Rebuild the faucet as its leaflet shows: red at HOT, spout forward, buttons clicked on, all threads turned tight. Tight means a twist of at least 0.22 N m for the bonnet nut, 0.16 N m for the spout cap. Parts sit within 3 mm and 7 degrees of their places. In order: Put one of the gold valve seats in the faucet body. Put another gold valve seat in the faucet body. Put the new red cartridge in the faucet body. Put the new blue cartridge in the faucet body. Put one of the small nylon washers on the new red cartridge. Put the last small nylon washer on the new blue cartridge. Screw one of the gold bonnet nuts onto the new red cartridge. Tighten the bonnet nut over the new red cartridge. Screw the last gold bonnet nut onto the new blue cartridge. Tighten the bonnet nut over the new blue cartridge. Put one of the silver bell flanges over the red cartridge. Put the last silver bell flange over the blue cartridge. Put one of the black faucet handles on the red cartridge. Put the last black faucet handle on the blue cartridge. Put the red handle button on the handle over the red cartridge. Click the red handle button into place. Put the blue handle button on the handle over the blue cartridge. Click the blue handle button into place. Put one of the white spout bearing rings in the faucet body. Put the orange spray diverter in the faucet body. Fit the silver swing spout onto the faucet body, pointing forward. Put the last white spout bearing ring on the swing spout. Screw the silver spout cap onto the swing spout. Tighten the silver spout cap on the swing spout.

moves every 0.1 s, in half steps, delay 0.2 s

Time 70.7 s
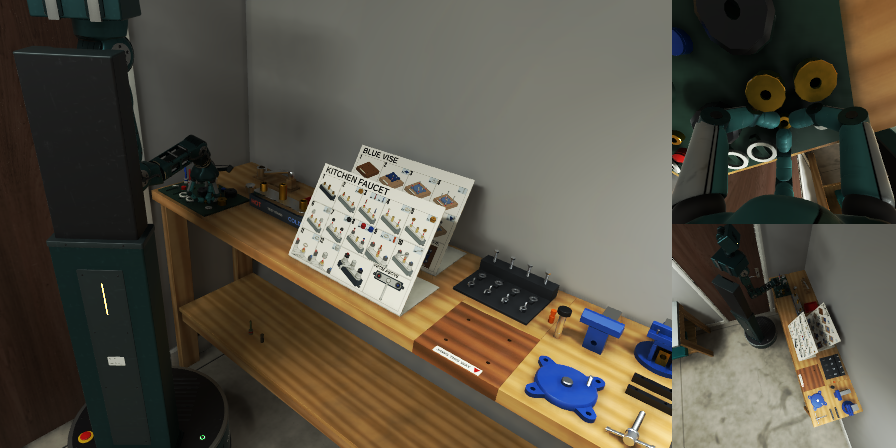C527 R395692668500600500488500401013t500486637i513508637m487508637e361638593

hold
Rt500503498
hold
hold
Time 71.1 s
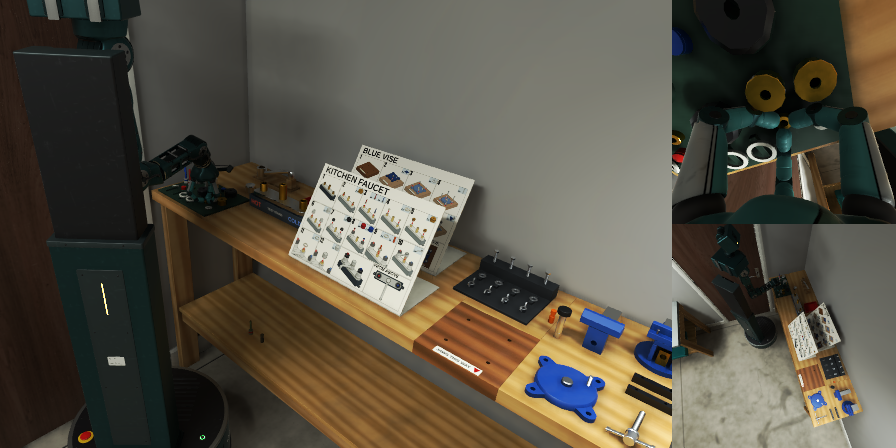C527 R395692668500600500488500401013t500485636i513508636m487507636e361638593

R500494500
R500486500
R500482500
R500482500i496497497
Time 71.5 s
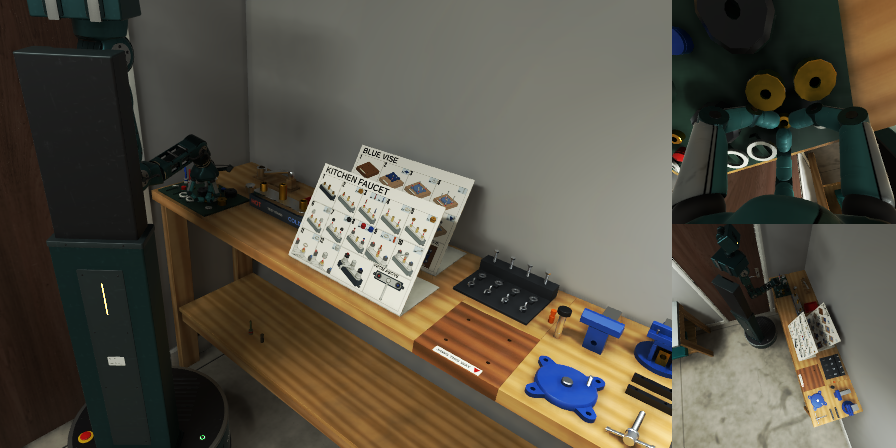C527 R395690668500600499488500401013t500485636i513508636m487507636e361638593

R500488500
hold
hold
hold
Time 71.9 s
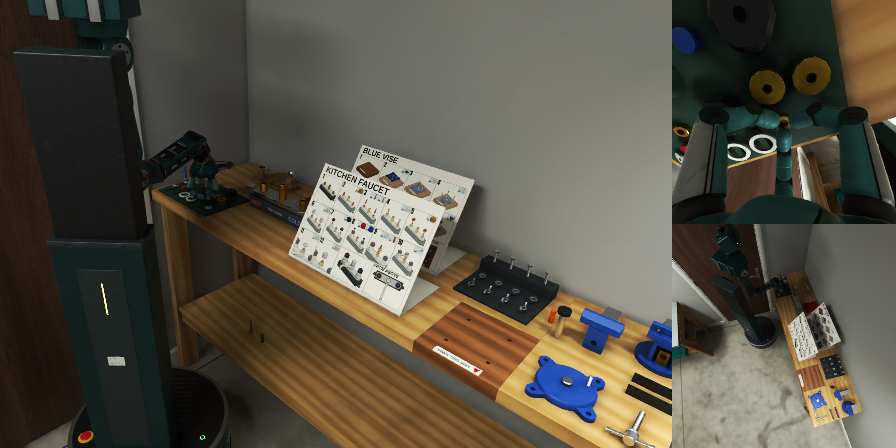C527 R395688668500600500488500401013t500485636i513508636m487507636e361638594

R500488500
R502472501
R512458503
R528452504
R552452507
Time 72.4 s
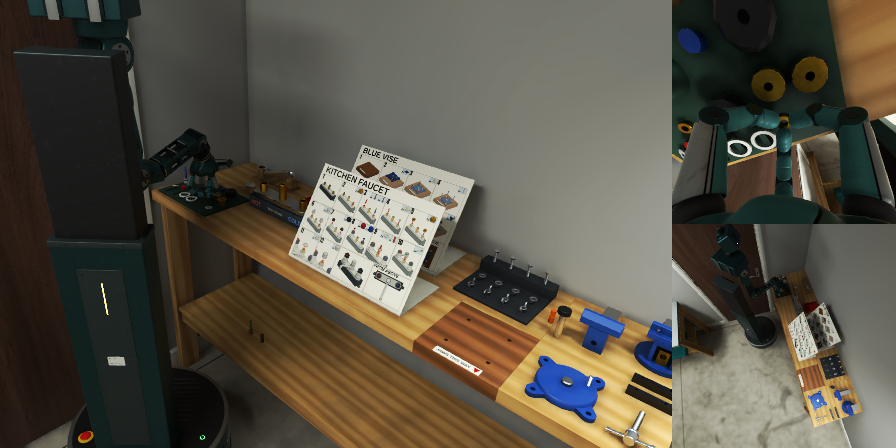C527 R396684668500600500488500401013t500485636i513508636m487507636e362638595

R573456511499498502500
R588460511499496502500
R594462508500496500500
R597462508500496500500
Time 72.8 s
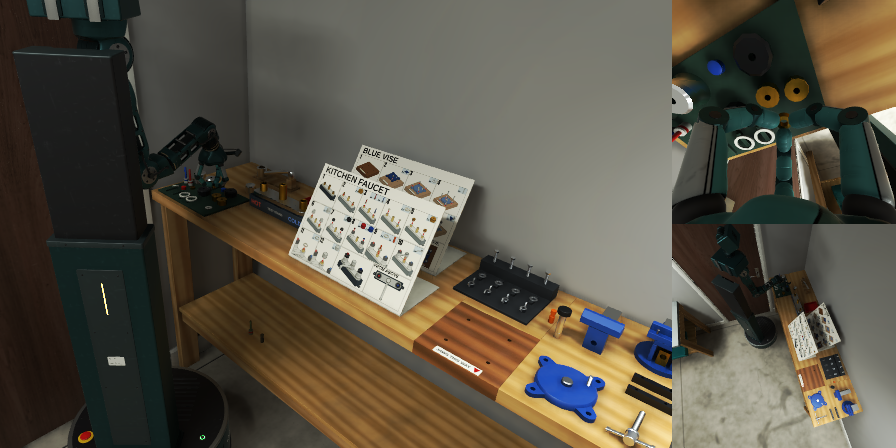C527 R408674670500600500489500401013t500485636i513508636m487507636e370636604

R598464506500494500500
R599470504501492498500
R597478500501492498500
R585484500500492500500
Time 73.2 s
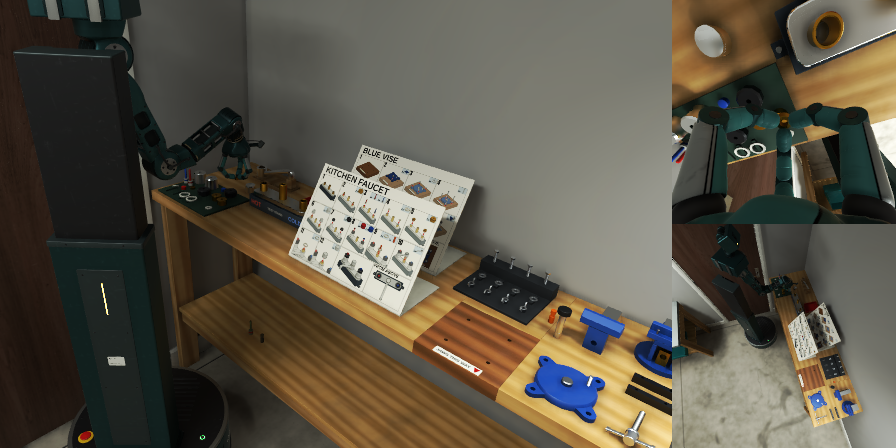C527 R429667671500600500493500400013t500485636i513508636m487507636e384631612

R567492500500494500500
R540504500
R517514499t500503499i496496497m504497497
R504510500
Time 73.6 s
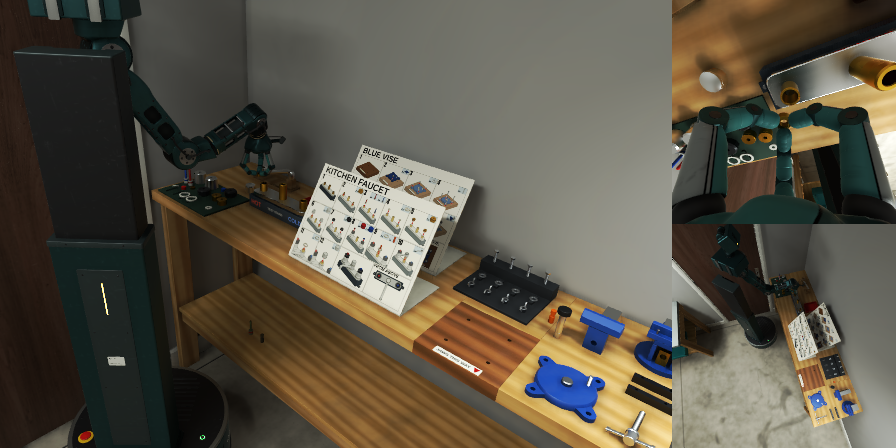C527 R445664672499600500498500400013t500485636i513508636m487507636e395625616

Ri496496497m504497497
R500500500i496496497m504497497
Rt500503498i496496497m504497497
Ri496496497m504496497
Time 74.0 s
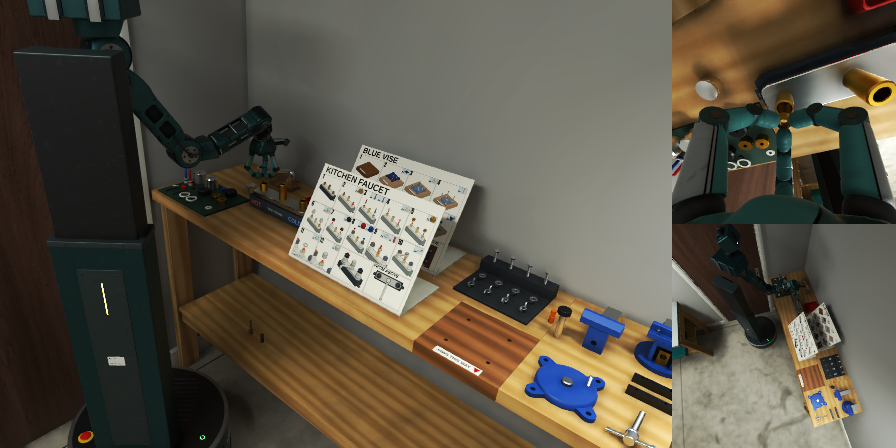C527 R446666672500600500498500400013t500485636i513507636m487507636e395625616

Ri495496497m504496497
Ri495496496m505496496
Ri495495496m505496496
Rt500504497i495495496m505496496
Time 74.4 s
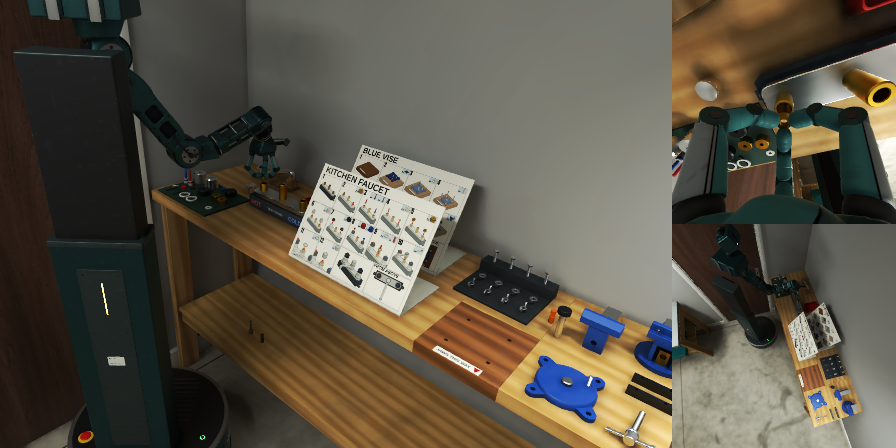C527 R447666671500600500498500400013t500485636i513507636m487507636e395625616

Ri495495496m505496496
R500506500i495495496m505496496
R502512501i495495495m505496496
R502516501i495495495m505496496
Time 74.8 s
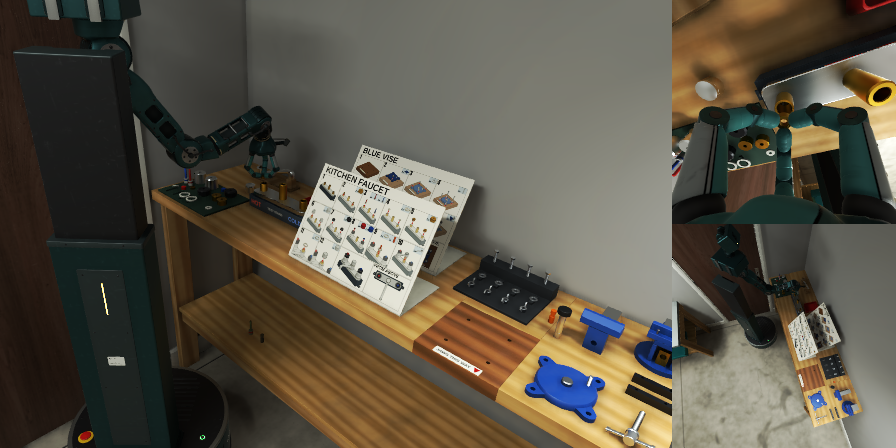C527 R447666672500600500498500400013t500485636i513507636m487507636e395625616

R502514501i495495495m505496496
R502514501i494495496m505495496
R500514500500498500500i494495496m506495496
R500514500i494494496m506495496
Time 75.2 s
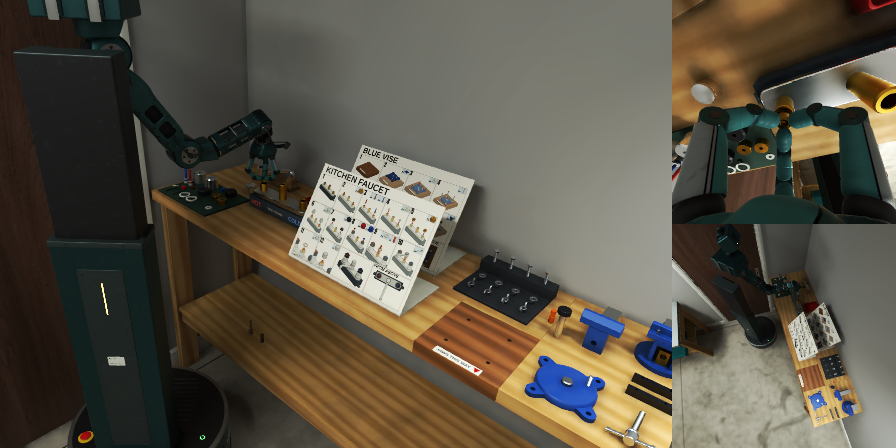C527 R447670672500600500498500400013t500485636i513507636m487507636e395625616

R500512500t500505497i494494495m506495496
R500508500i494494495m506495496
Ri494494495m506495496
Ri494494495m506495496
